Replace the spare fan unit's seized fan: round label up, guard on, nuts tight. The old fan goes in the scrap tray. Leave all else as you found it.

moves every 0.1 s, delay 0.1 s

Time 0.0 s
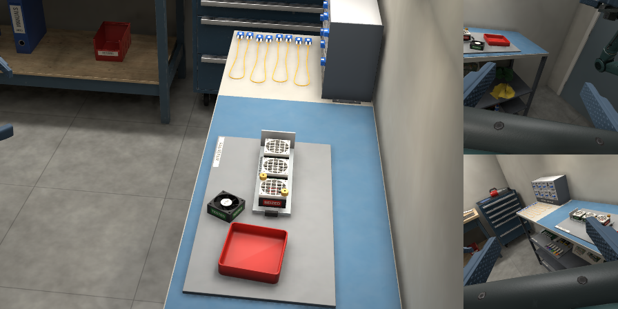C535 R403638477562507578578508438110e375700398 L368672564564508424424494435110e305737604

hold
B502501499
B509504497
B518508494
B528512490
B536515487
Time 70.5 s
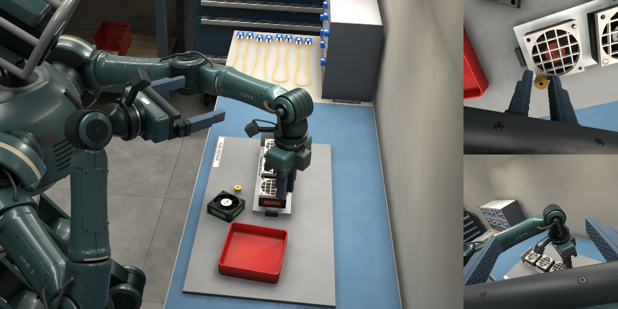C535 R491638494579507561560508421110e445700424 L535714520499600500560501580021e482669573

L500500500500491500500
L501500500501473500500
L500500500501456500500
L500500500501446500500
L500500500500444500500
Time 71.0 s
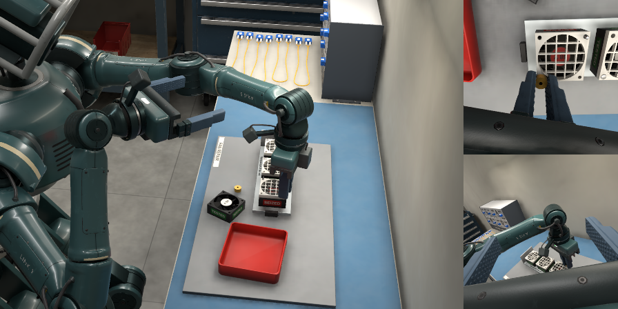C535 R491638494579507561560508421110e445700424 L535714520499600501528500596014e482669572

L500500500500444500500
L500500500501444500500
L500500500501443500500
L500500499501444500500
L500500499500443500500
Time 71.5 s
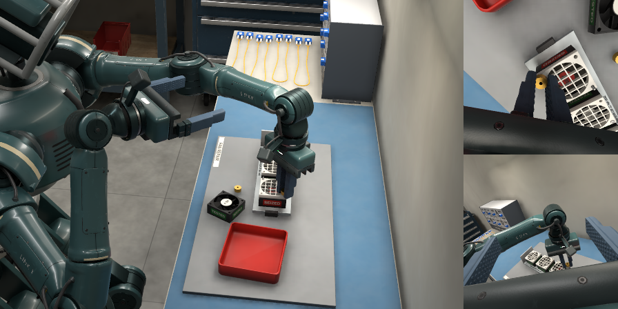C535 R491638494579507561560508421110e445700424 L535714520499600500434499575014e482668572

L500500499500443500500
L500500499500444500500
L500500499501444501500
L500500499501444501500
L500500499500443500500
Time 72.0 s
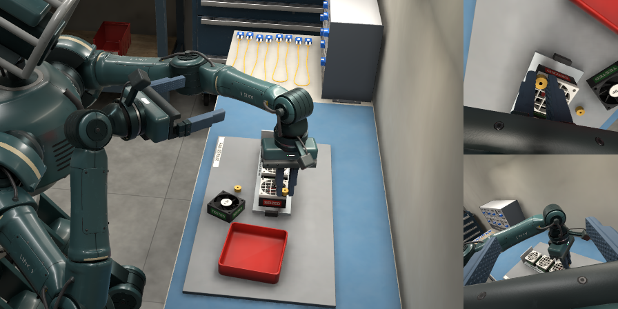C535 R491638494579507561560508421110e445700424 L535714520499600500401499485014e482668572

L500500499500443500500
L500500499500444500500
L500500499501444500500
L500500499501444500500
L500500499501443500500
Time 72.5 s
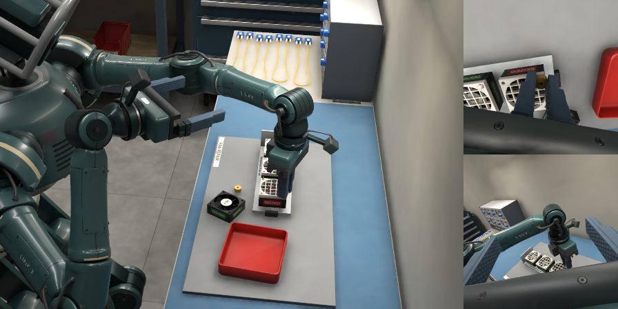C535 R491638494579507561560508421110e445700424 L535714520498600500461499408013e482668573

L500500499500443500500
L500500500501444500500
L500500500501444500500
L500500500501444500500e501504498
L500500500501443500500
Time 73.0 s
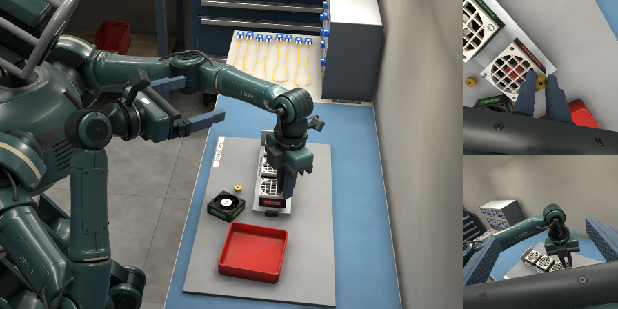C535 R491638494579507561560508421110e445700424 L535714520499600500557500418013e482668573

L500500500501443500500
L500500500501443501500
L500500500501443501500
L500500500500445500500
L500500500500458500500
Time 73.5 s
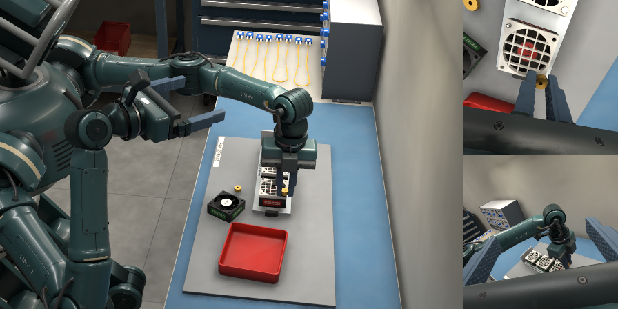C535 R491638494579507561560508421110e445700424 L535713520499600500600501505013e482669573

L500500500500472500500
L500500500500486500500
hold
hold
hold
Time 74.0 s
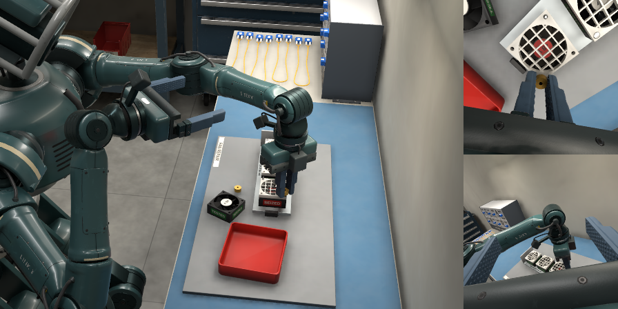C535 R491638494579507561560508421110e445700424 L535713520499600500588501548013e483669573

L500500500500506500510
L500500500500514500508
L500500500500531500500
L500500500500546500500
L500500500500554500500
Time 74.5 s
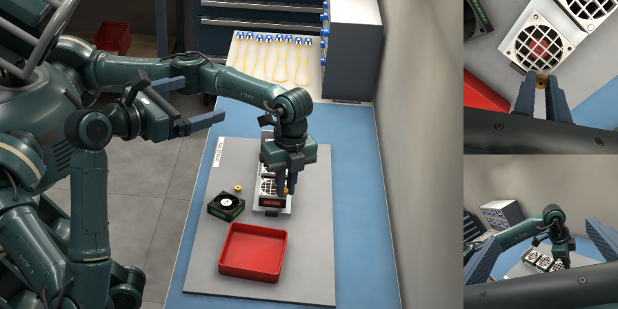C535 R491638494579507561560508421110e445700424 L535713520499600500596501528013e483669573

L500500500499555500500
L500500500499556500500
L500500500499556500500
L500500500500556500500
L500500500500555500500
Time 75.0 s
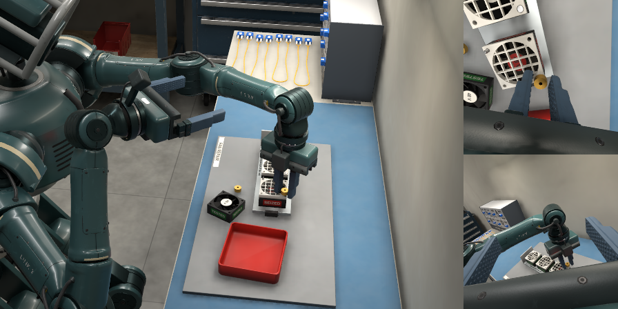C535 R491638494579507561560508421110e445700424 L535713520499600500576501435021e482669573

L500500500499555500500
L500500500499556500500
L500500500499556499500
L500500500499556499500
L501500500499555500500
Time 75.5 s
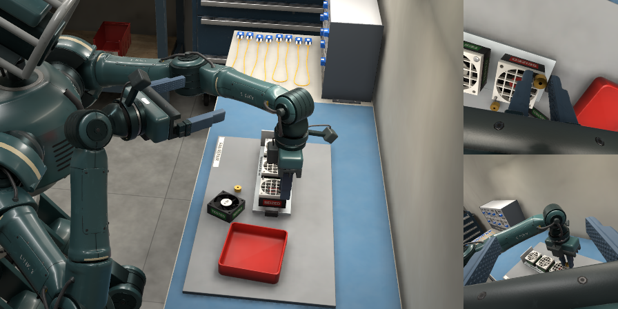C535 R491638494579507561560508421110e445700424 L534713520499600500487500401021e482669572

L501500500499556500500
L500500500500556500500
L500500500500556500500
L500500500499555500500
L500500500499556500500
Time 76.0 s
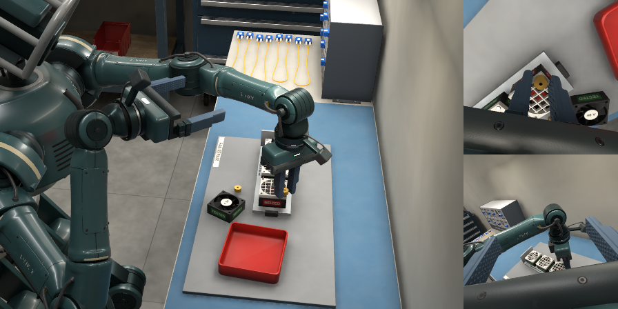C535 R491638494579507561560508421110e445700424 L535713520498600501410499457021e482669572

L500500500499555500500
L500501500499556500500
L500500500499556500500
L500500500499556500500
L500500500499556499500
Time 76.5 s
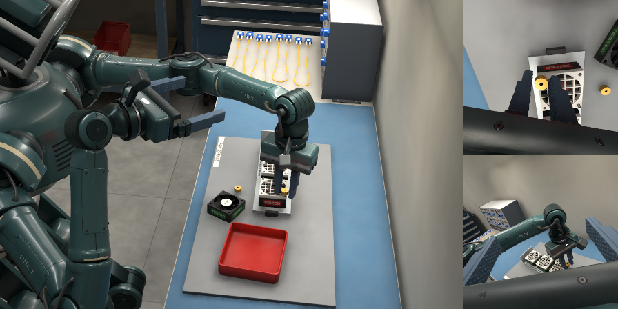C535 R491638494579507561560508421110e445700424 L535714520498600500415499553021e482669572

L500500500499556499500
L500500501500555500500
L500500500500556500500
L500500500500556500500
L500500500499554500500
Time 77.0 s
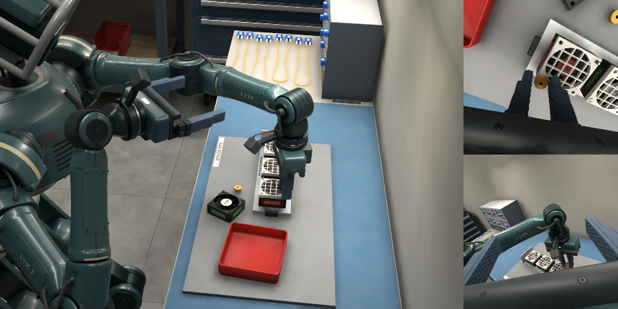C535 R491638494579507561560508421110e445700424 L535714520499600500499500600021e482669572

L500500500499542500500
L500500500500528500500
L500500500500514500500
hold
hold
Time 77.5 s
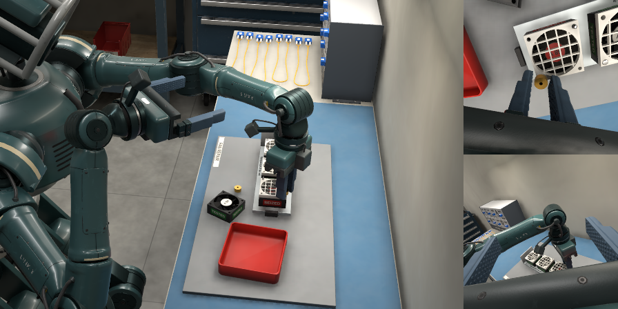C535 R491638494579507561560508421110e445700424 L535714520499600500560500580021e482669572

hold
L500500500500497500478
L500500501500491500500
L500500501501473500500
L500500500501455500500
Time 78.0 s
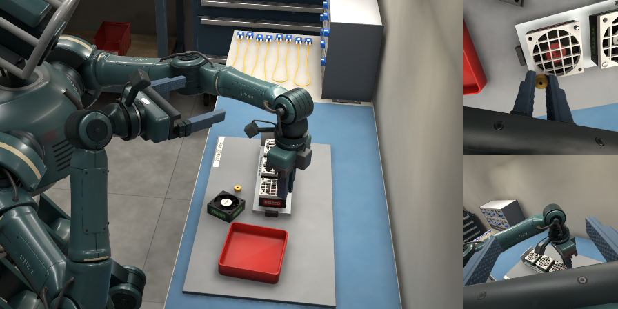C535 R491638494579507561560508421110e445700424 L535713520499600500552501586014e482669573

L500500500501446500500
L500500500500444500500
L500500500501443500500
L500500500501443500500
L500500500501444500500
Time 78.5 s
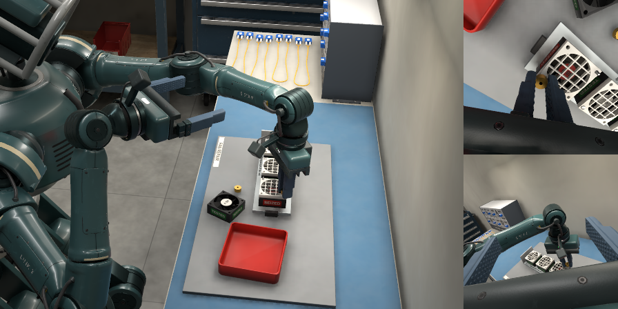C535 R491638494579507561560508421110e445700424 L535713520499600500459499591014e482669573

L500500500500444500500
L500500500500443500500
L500500500500444501500
L500500500501443501500
L500500500501443500500
